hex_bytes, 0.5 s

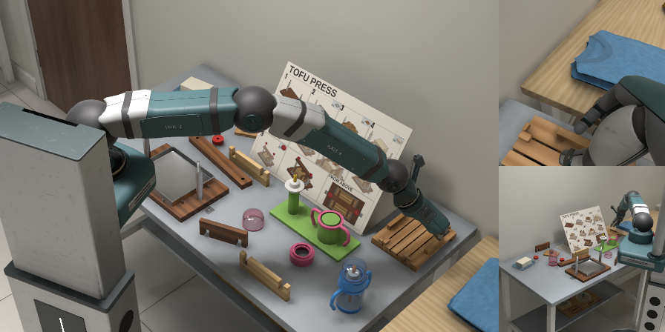R 454 1258 1260, 20 84 51, 69 24 -68, 13, tips 15 27 125, 15 66 126, 6 44 74. Base. Camera 2137, 1 65 76, 100 -1 0

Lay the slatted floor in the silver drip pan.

80E7EF80F800800800DDD8008008008008008008008008008EA7FC77C
